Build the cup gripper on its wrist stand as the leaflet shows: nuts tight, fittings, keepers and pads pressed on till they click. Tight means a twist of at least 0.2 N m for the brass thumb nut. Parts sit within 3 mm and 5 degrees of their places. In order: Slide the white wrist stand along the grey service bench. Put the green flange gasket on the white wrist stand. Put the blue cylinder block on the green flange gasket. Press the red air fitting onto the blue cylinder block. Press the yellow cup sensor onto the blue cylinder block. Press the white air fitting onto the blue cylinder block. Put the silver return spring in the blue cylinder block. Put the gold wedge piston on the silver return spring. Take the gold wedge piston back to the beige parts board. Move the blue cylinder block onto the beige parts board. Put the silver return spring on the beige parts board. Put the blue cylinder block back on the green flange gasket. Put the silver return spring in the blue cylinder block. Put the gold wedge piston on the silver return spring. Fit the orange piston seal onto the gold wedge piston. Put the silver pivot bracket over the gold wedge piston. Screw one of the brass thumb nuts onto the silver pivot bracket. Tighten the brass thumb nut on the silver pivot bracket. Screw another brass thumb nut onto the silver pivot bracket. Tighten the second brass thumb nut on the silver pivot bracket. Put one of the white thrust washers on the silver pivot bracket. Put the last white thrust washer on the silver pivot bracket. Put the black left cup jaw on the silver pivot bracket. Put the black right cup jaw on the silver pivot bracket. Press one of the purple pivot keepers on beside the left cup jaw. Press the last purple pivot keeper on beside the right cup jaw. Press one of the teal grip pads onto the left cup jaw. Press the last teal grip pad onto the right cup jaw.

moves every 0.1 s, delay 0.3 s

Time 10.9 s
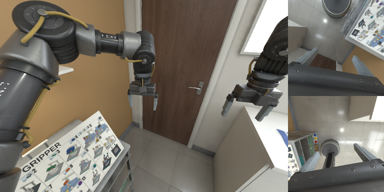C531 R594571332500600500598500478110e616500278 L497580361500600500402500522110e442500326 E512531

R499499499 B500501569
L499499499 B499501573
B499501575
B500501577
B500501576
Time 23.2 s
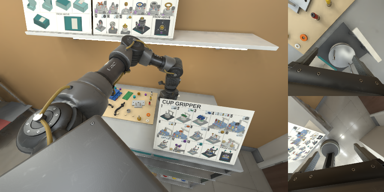C544 R633568269500600500572500430110e623497209 L535640379500600501591499542110e477544374 E544544

R501500499 L478496506500495501500
L472506509500493500500
L461512515500490500500
L452511520499488500500e459505502
L449509523499487500500e458503500
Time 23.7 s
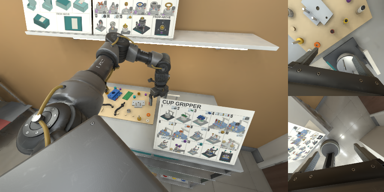C544 R633568269500600500572500430110e623497209 L523637382500600500586500551110e467542376 E544544

L449507525500487500500
L452506527501487500500
L453507529500486501500
L454509531500486501500
L455512533500487500500
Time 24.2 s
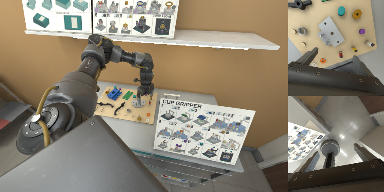C544 R633567269500600500572500430110e623496208 L498642394500600500573500569110e444545376 E544544

L457514534500488500500
L459513534501488500500e491507497
L467510528501490500500
L476507521501492500500
L485505513500495500500
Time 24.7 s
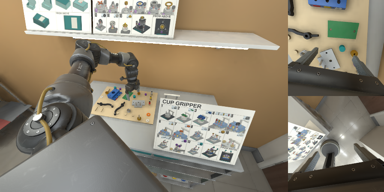C544 R633567269500600500572500430110e623496208 L475647411500600499555500584110e434550375 E544544

L491503508500497501500e500508501
hold
hold
hold
hold
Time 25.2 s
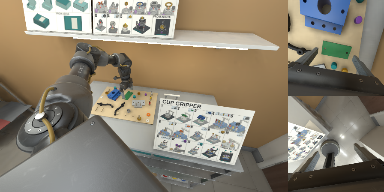C544 R633567269500600500572500430110e623496208 L465650419500600499546500589110e434552375 E544544

hold
L500508499
L500516499
L500516499
L500510500
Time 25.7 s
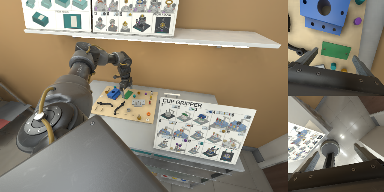C544 R633566269500600500572500430110e622495209 L465649419500600500546500589110e433551375 E544544

L500505500
hold
hold
hold
L500500500500500500460
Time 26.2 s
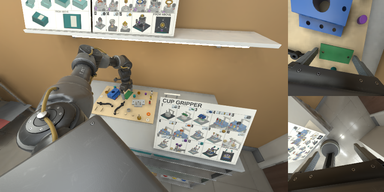C544 R633566269500600500572500430110e622495208 L465655419500600500546501589110e435554375 E544544

L500500500500500500460
L500500500500500500460
L500500500500500500490
L500500500500500500490
L500500500500500500490
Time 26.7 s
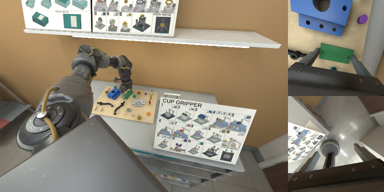C544 R633566269500600500572500430110e622495209 L465655419500600500546500589099e435554375 E544544

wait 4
L501491497
L504483492501502500500
L512479482503508499500
L520481471505513499500
L527481463505517500500
L532482459503519500500e495488498
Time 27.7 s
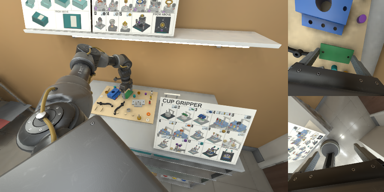C544 R633566269500600500572500430110e622495208 L466650416500600501547499588099e430551374 E544544

L535482458502520501500e506486501
L537482460501520501500
L540481462501520501500
L541482464501519502500
L543482467502519502500
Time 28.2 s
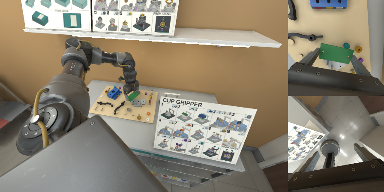C544 R633565269500600500572500430110e622495209 L479641400502600508570493571099e428546373 E544544

L546482471502519502500
L549482476502520502500e547484504
L551483480501520502500e552482501
L553485484501520501500
L554489489502519501500
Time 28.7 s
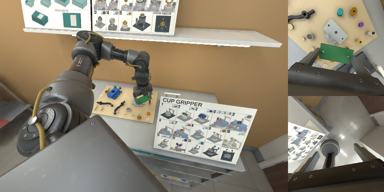C544 R633565269500600500572500430110e622495209 L503631381502599511591494540099e449538376 E544544

L555495495502520502500
L556500500501520502500
L551504503496518502500
L543505504492515503500
L531502504491512502500
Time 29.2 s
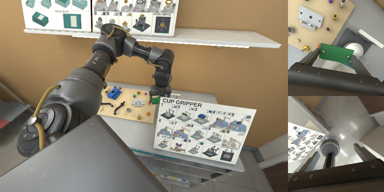C544 R633565269500600500572500430110e622495209 L527626375503599513600496509099e470534374 E544544

L520498503493508501500
L509499502496504500500
L503502501
L501503500
hold
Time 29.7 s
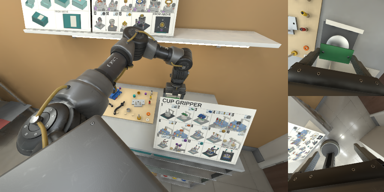C544 R633566269500600500572500430110e622495209 L547627376500600501599500484099e490536369 E544544

hold
L500500500
hold
hold
L499500499500501501500
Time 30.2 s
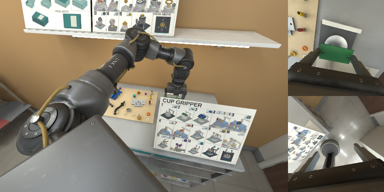C544 R633565269500600500572500430110e622495209 L548628376501600500599499484099e491537369 E544544

L499501499
L500503500
L500505500
L500506500
L500506500
L500506500
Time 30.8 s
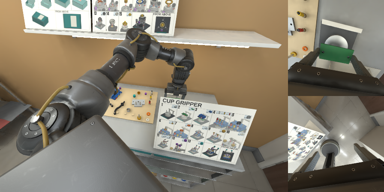C544 R633565269500600500572500430110e622495209 L548629376500600500598500483099e492537368 E544544

L499506500
L499505500
L500505500
L500505500
L500506500
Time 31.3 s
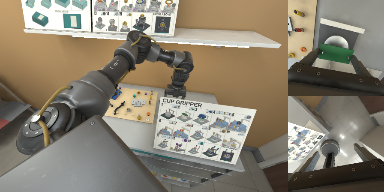C544 R633565269500600500572500430110e622495209 L548632376500600500598500483099e492540369 E544544

L500506500
L500506499
L500505499
L500505500e500499500
L500505500
